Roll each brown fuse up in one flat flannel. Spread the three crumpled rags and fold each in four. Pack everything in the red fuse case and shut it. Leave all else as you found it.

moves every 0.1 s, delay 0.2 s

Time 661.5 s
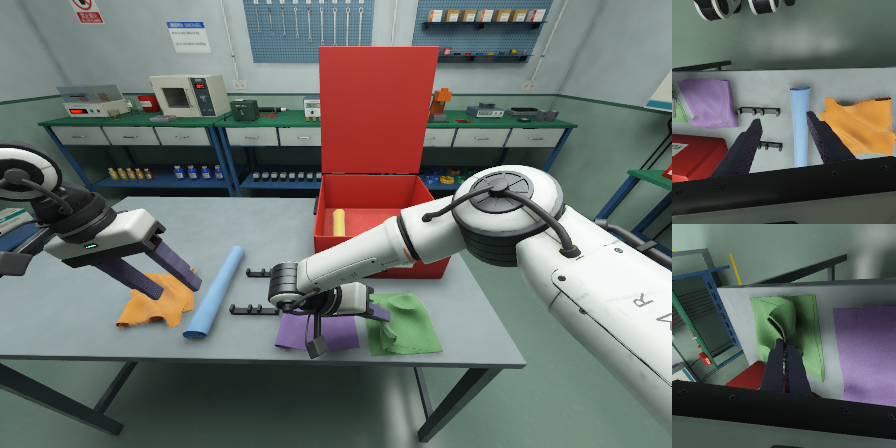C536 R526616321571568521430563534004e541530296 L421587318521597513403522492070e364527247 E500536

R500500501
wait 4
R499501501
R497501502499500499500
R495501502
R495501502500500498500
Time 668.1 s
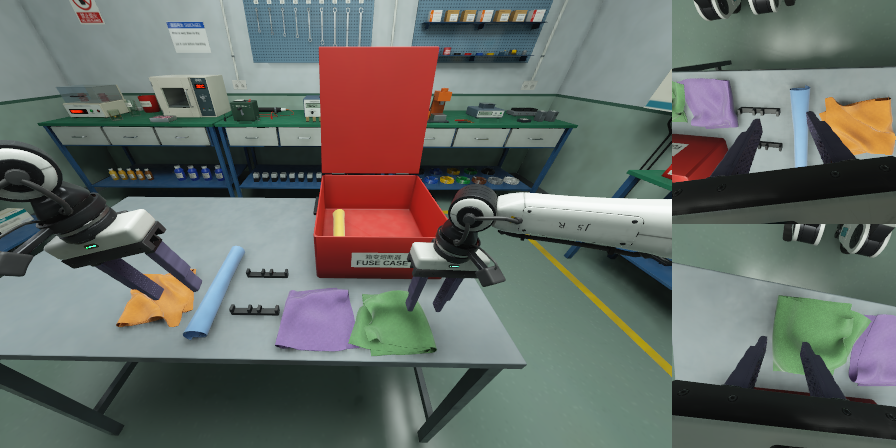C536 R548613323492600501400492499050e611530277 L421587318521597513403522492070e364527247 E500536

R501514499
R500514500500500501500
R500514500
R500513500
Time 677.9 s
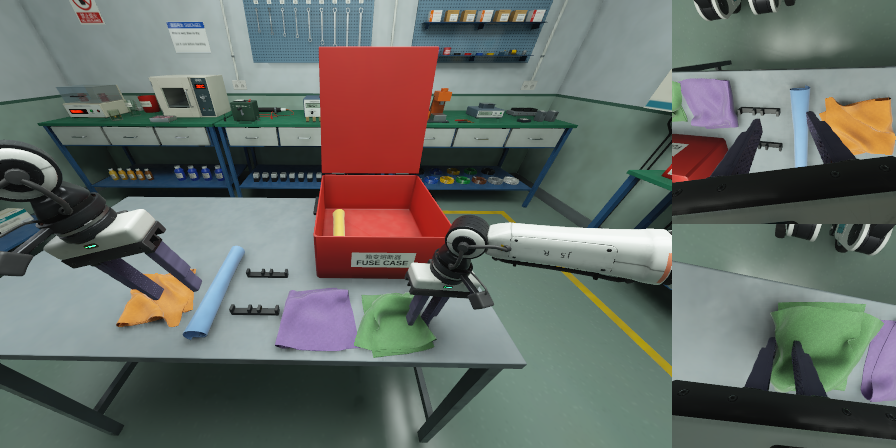C536 R547625323488599500401488500025e611536277 L421587318521597513403522492070e364527248 E500536

R498501499500500500494
hold
hold
hold
hold
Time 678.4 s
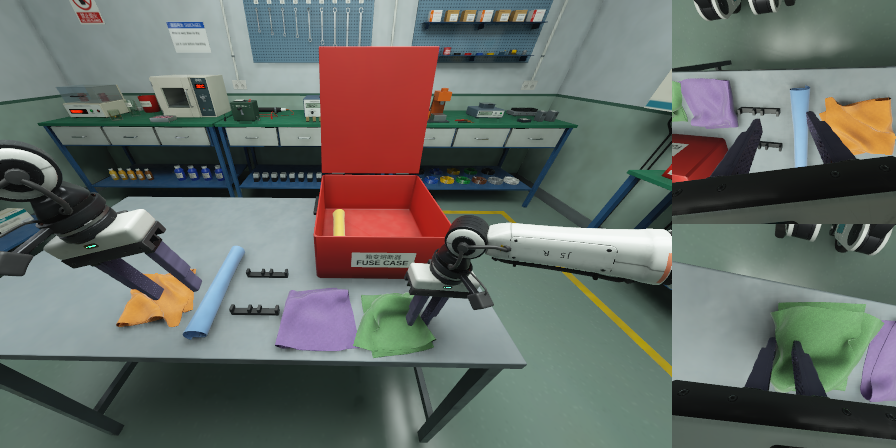C536 R547625323488599500401488499025e611536278 L421587318521597513403522492070e364527247 E500536

R500501500
R500501500500500501493
R499501500500500502500
R497501500500500503494
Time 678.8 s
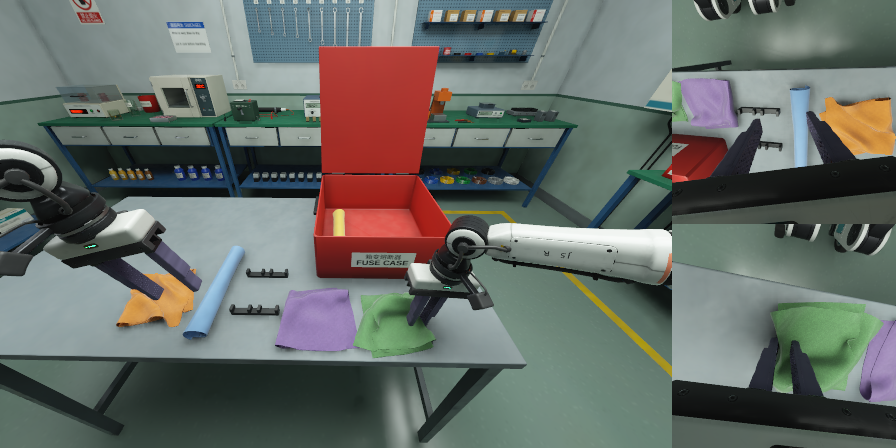C536 R546625323487599500401487500014e611536277 L421587318521597513403522492070e364527248 E500536

R496501500500500504500
R496503500499500505495
R496503500499500507495
R496504500500499508500
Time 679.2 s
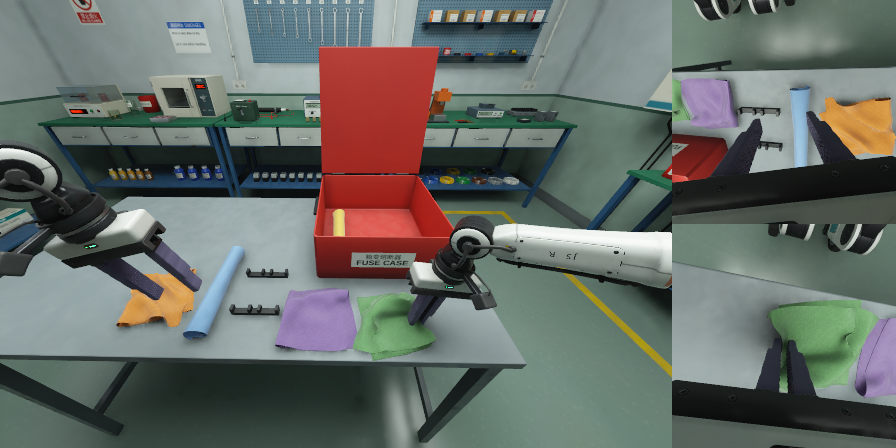C536 R545624323481598500402481500007e612537276 L421587318521597513403522492070e364527248 E500536

R497504499500499508500
R498504499500500507500
hold
R499504500499500501500
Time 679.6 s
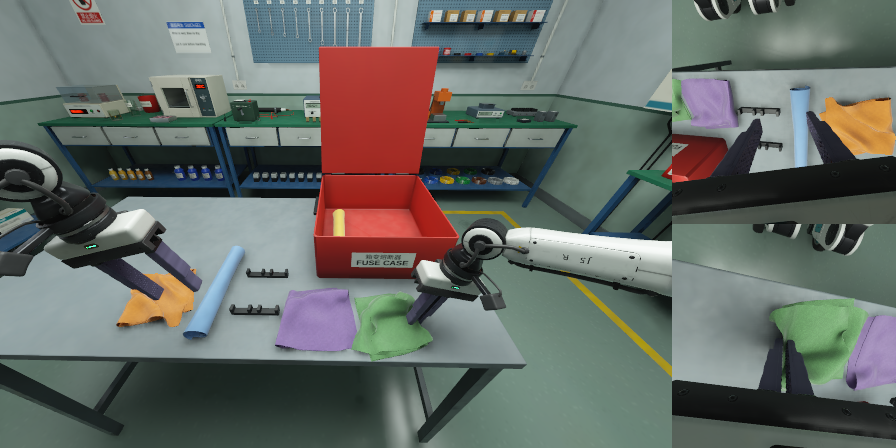C536 R544624323470595500405470499006e616540272 L421587318521597513403522492070e364527248 E500536

hold
R500504500500500500500
hold
hold
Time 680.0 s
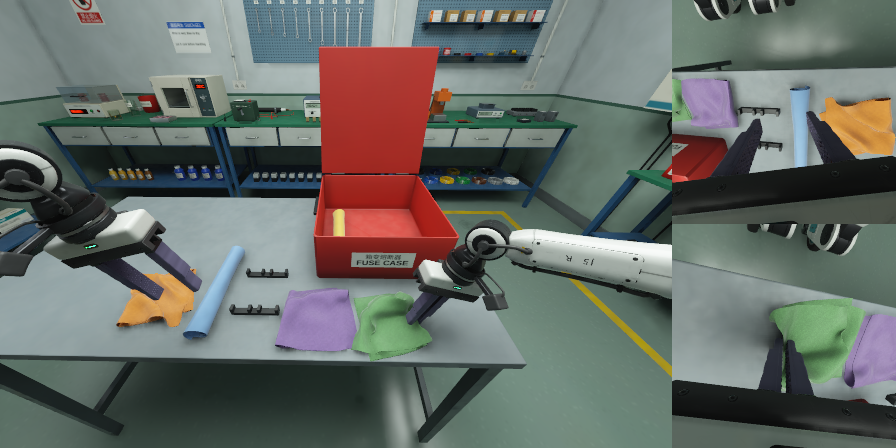C536 R544624323468595500405468499006e616540272 L421587318521597513403522492070e364527248 E500536

R500502499
R500501499
R500499500
R500497500e499496501
R500494500500500498490e498492503
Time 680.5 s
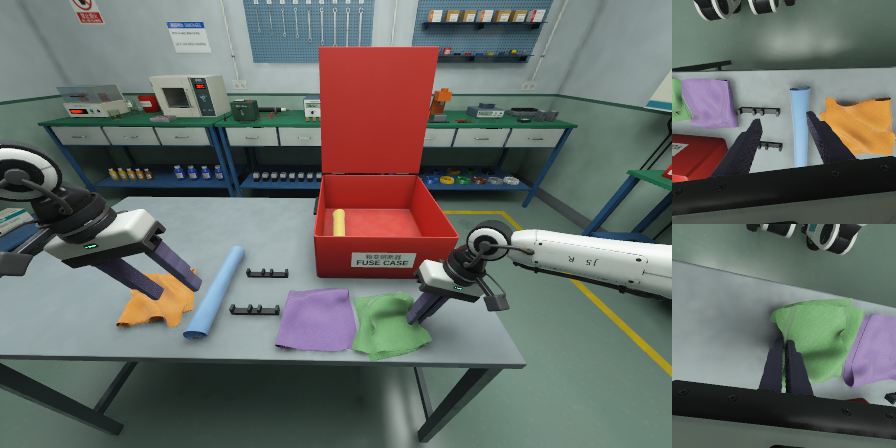C536 R544624323468595500405468500005e616540272 L421587318521597513403522492070e364527248 E500536

R500491500500500496500
R499487500500500494500
R498483501500500492500
R498483500500500491500
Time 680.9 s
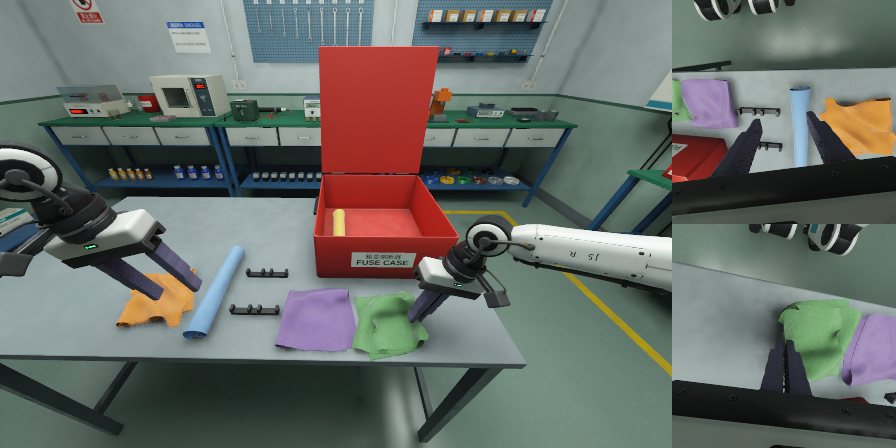C536 R544620323472596500404472500003e615536273 L421587318521597513403522492070e364527247 E500536

R498483500500500491500
R498486500500500492500
R499489500499500493500
R499494500
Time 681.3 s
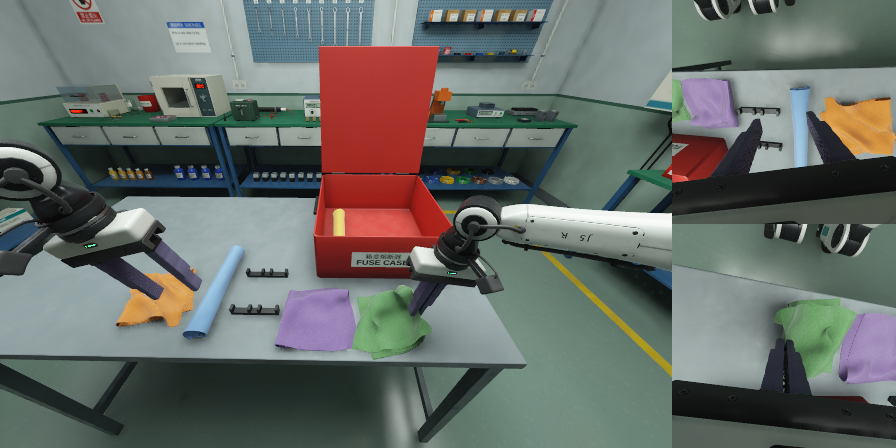C536 R543613323485599500401485500003e610530278 L421587318521597513403522492070e364527247 E500536

hold
hold
R498496500501499499500
R495491500
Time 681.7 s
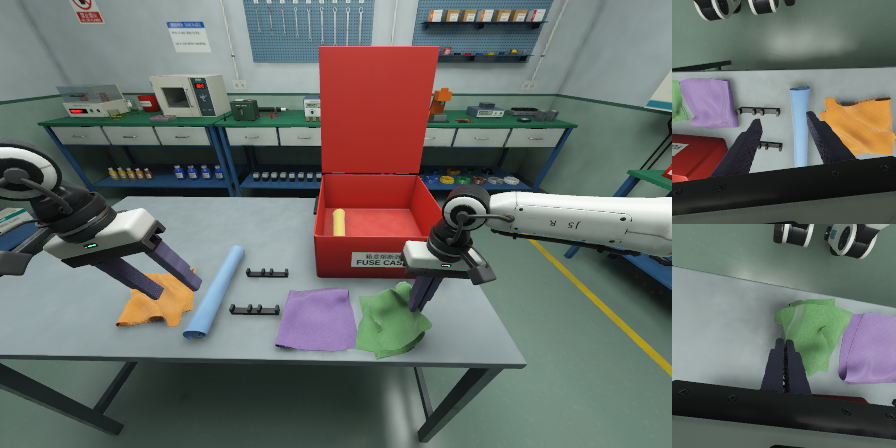C536 R542611323490599499401490500003e608529279 L421587318521597513403522492070e364527247 E500536

R493488501500500498500
R492487501499500498500
R492486501500500498500
R492486501500500498500
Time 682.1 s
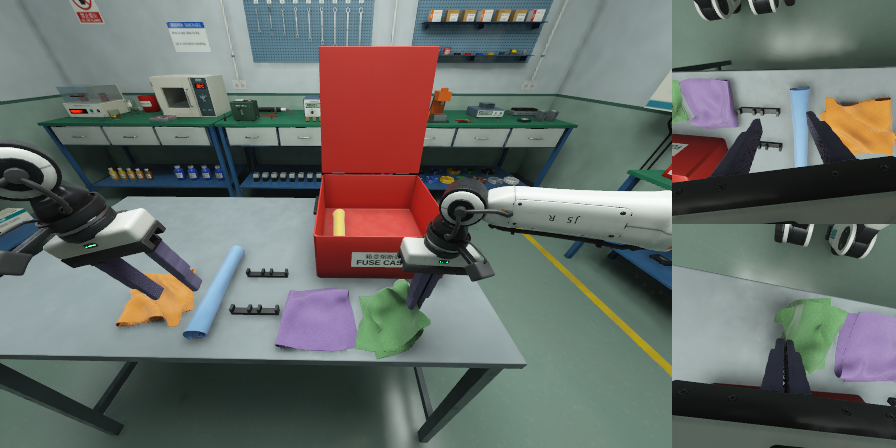C536 R540607323492600500400492499003e606527281 L421587318521597513403522492070e364527248 E500536

R492487500500500498500
R493487501500500498500
R494489501500500498500
R495492500
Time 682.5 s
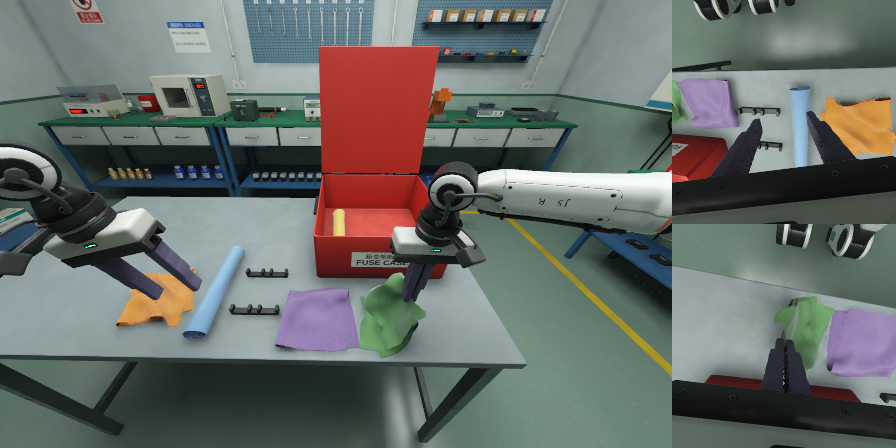C536 R537601323495600500400495499003e602524283 L421587318521597513403522492070e364527247 E500536

R497496500500500499500
hold
hold
hold
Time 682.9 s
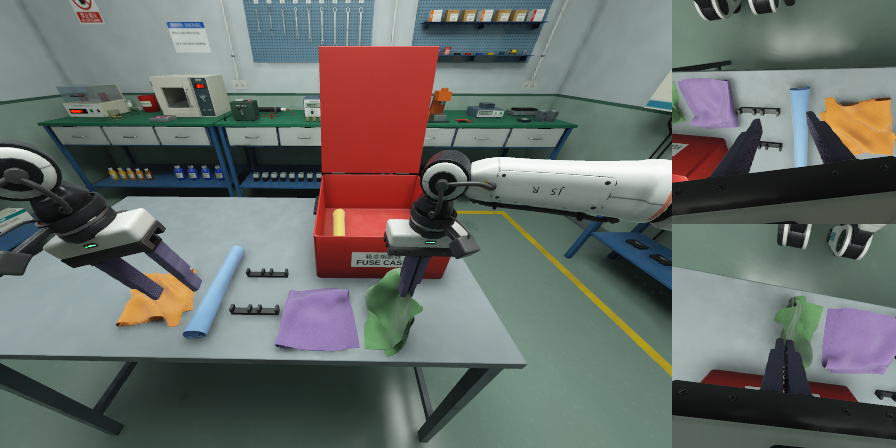C536 R535598324497600500400497499003e600522284 L421587318521597513403522492070e364527247 E500536

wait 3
R500495500
R499491500
R499488500500500499500
R499487500
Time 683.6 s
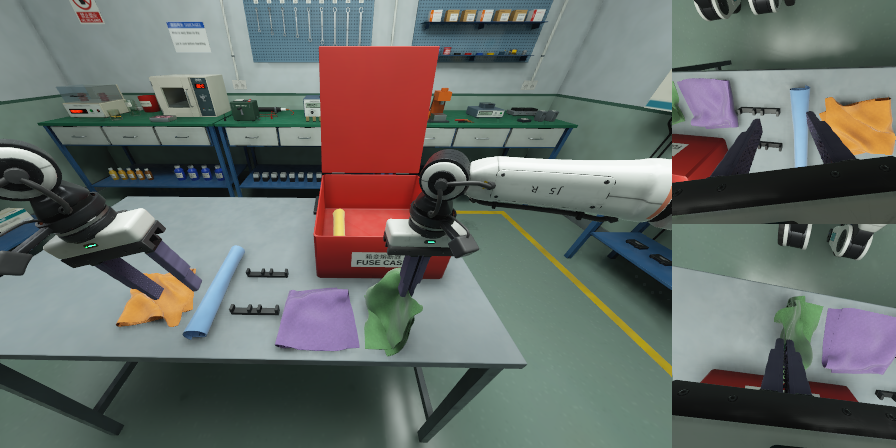C536 R535596324496600500400496499003e600522284 L421587318521597513403522492070e364527247 E500536

R499486501500500499500e498490499
R499485501
R499485500500500499500
R499485500
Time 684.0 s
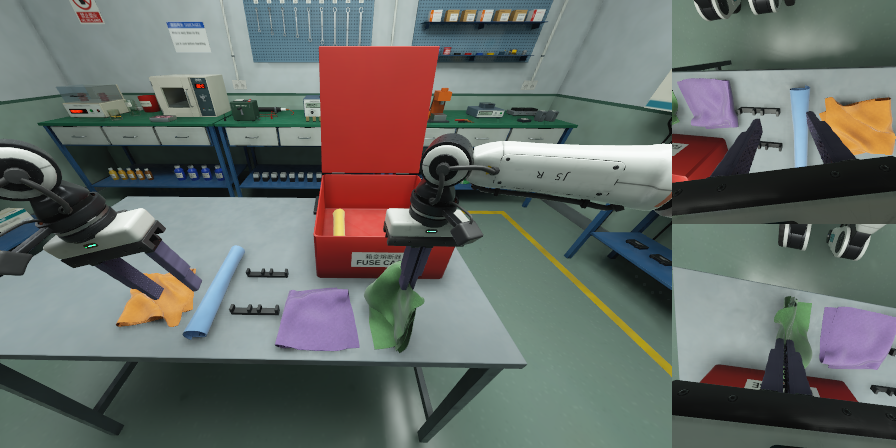C536 R534591324498600500400498500003e599518284 L421587318521597513403522492070e364527247 E500536

R499485501500500499500
R499486500
R499487500499500499500
R499487500
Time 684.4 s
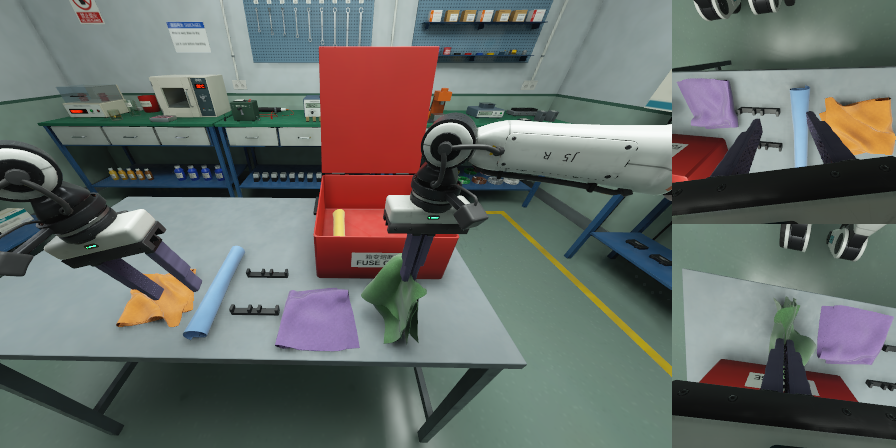C536 R534584324499600500400499499003e598516284 L421587318521597513403522492070e364527247 E500536

R499490501500500499500
R500492500
hold
hold
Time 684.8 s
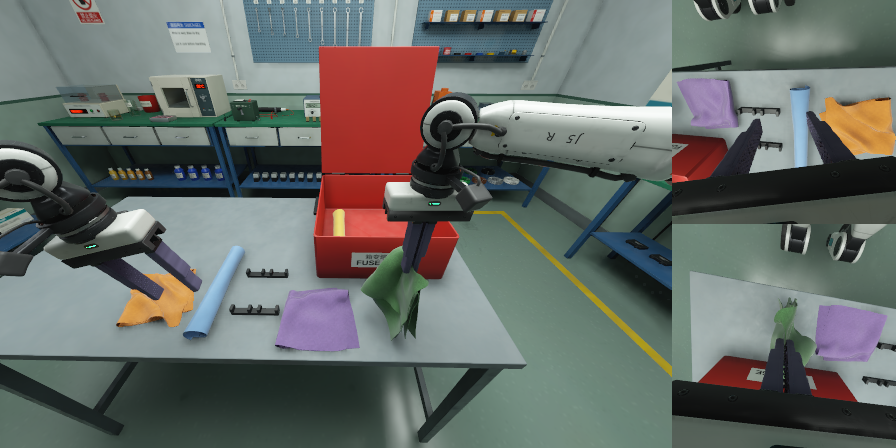C536 R534579324500600499400500500003e597514284 L421587318521597513403522492070e364527247 E500536

hold
hold
hold
hold
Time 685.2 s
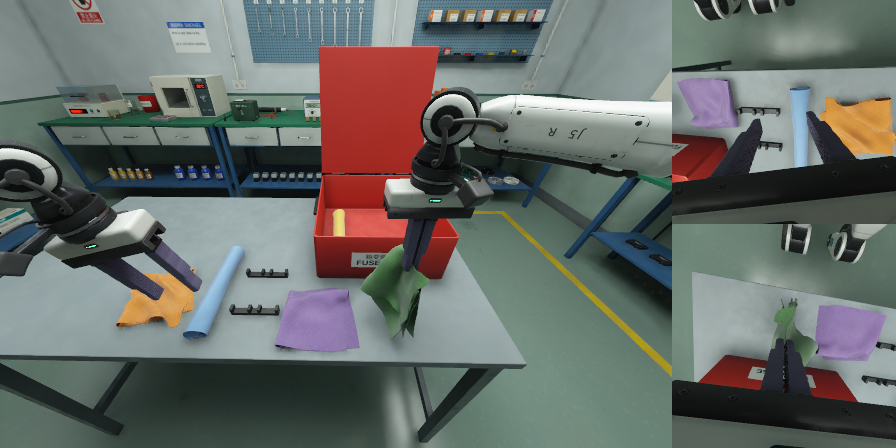C536 R534578324500600499400500500003e597513284 L421587318521597513403522492070e364527247 E500536

hold
hold
hold
hold
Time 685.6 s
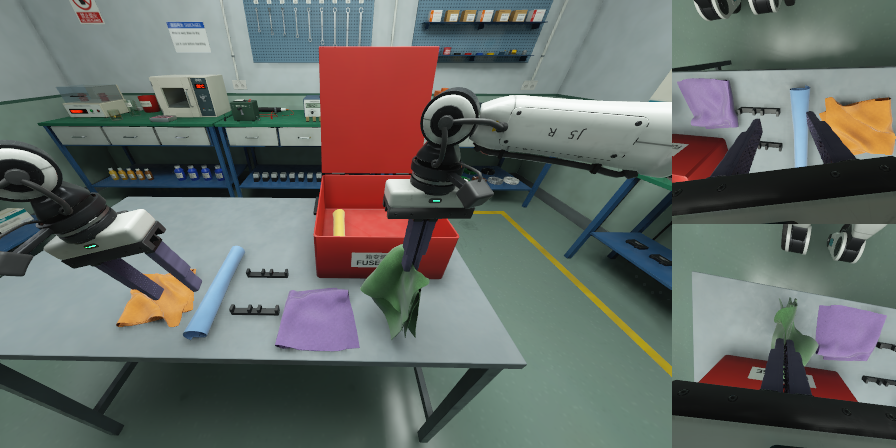C536 R534579324500600499400500500003e597513284 L421587318521597513403522492070e364527247 E500536

hold
hold
hold
hold
hold
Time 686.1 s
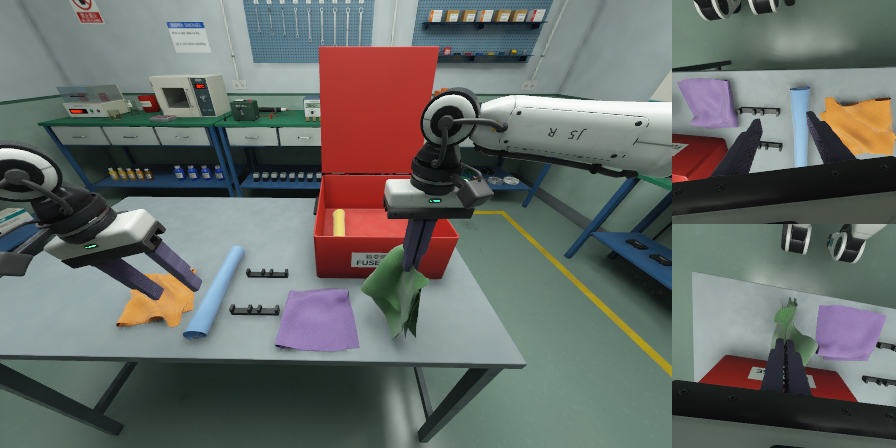C536 R534579324500600499400500500003e597513284 L421587318521597513403522492070e364527247 E500536

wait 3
R500496500500502500500 L506498500500497497497
R501492500501505500500 L512497500499494494496
R501490500501507500500 L514496500499493493500
R501490500500507501500 L516495501499492492500
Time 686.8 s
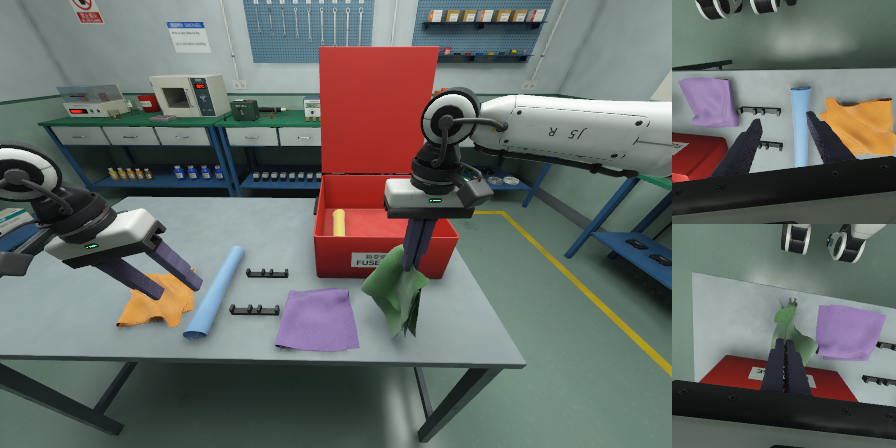C536 R534577324500600499400500502003e597513283 L423587318523596514404525489070e364527247 E500536

R501490500500507501500 L518495501498491491500
R502489500501508500500 L519495501497491491496
R502488500501509500500 L519495501497491490500
R501487500500509501500e501491495 L520495501497490489497
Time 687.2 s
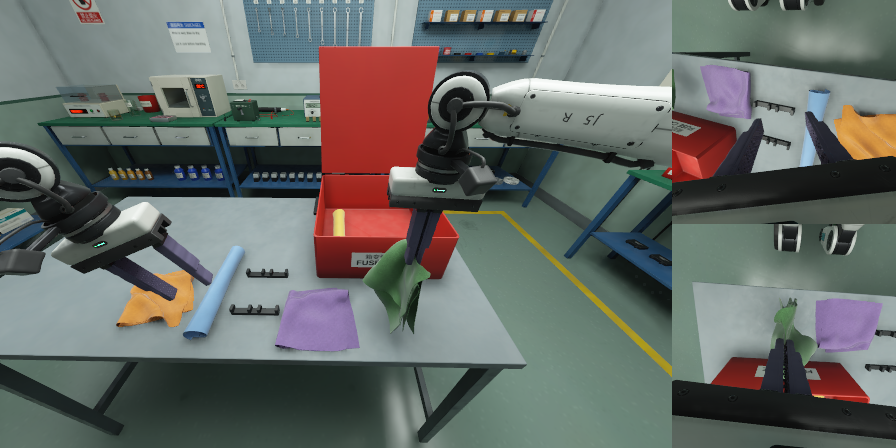C536 R534573324499600500401499513003e597511282 L430585318533593515410536477062e364528248 E500536

R501487500500509501500 L521494500497490489500
R501486500501510501500 L522493500496490489500
R502486500501510501500 L523493501495490488500
R502486500500510501500 L524494501495490488496
